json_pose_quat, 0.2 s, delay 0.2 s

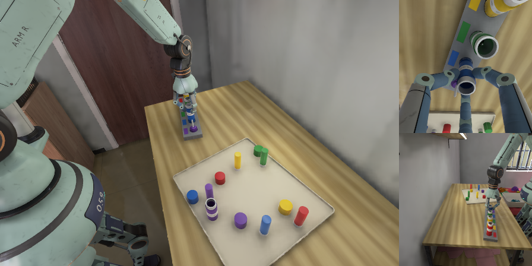R 449 294 88, 1 0 -100, 97 -26 1, 25, tips 0 -19 146, 18 11 146, -18 11 146. Base. Camera 328 -394 551, 16 74 -66, 95 -30 -11
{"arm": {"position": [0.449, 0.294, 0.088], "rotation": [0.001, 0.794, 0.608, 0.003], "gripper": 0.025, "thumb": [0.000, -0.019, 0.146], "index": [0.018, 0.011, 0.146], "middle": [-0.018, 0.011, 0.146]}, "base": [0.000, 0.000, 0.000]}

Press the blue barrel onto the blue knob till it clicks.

{"arm": {"position": [0.449, 0.294, 0.074], "gripper": 0.010, "thumb": [0.000, -0.010, 0.142], "index": [0.006, 0.003, 0.141], "middle": [-0.007, 0.004, 0.141]}}
